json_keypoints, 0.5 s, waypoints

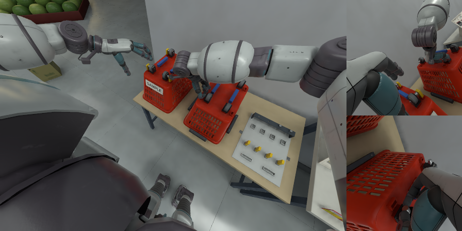R 581 66 269, -24 -61 -76, 97 -13 -20, 3, tips 25 40 133, 27 71 135, 9 54 84. L 481 430 417, 31 -29 -91, -68 60 -42, 119, tips 21 14 152, 30 -130 154, 6 -130 154. Base. Camera 107 31 809, 43 23 -87, 47 -88 0
{"right": {"points": [609.7, 139.1, 360.1, 569.7, 67.8, 271.6, 591.8, 64.8, 266.9], "thumb": [25.1, 39.6, 133.1], "index": [27.0, 71.2, 135.3], "middle": [9.0, 54.3, 83.5]}, "left": {"points": [444.0, 464.8, 525.6, 434.0, 471.6, 387.5, 528.2, 388.2, 446.5], "thumb": [21.3, 13.6, 151.9], "index": [29.9, -129.6, 153.6], "middle": [5.8, -130.1, 154.5]}, "base": [0.0, 0.0, 0.000]}

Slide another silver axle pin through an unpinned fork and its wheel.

{"right": {"points": [609.3, 140.0, 360.1, 568.5, 68.7, 271.8, 592.2, 65.5, 266.8], "thumb": [25.0, 38.5, 133.1], "index": [27.0, 72.3, 135.4], "middle": [8.7, 54.5, 83.0]}, "left": {"points": [444.1, 464.7, 525.7, 434.0, 471.5, 387.5, 528.3, 388.1, 446.5], "middle": [5.7, -130.1, 154.5]}}
